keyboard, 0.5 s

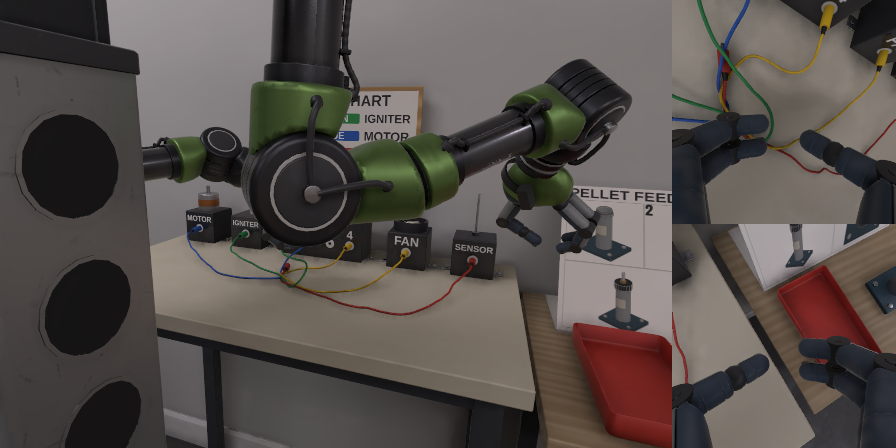R 330 168 608, 43 86 26, 68 -12 -72, 24, tips 0 -21 129, 12 20 131, -12 20 131. L -60 222 803, 39 88 28, 92 -36 -13, 26, tips 0 22 130, 12 -21 131, -12 -21 131. Base. Camera 312, 0 22 97, 100 -2 0

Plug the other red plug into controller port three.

R> x1 L> a29 f25 w28 k4 q18 l6 x1
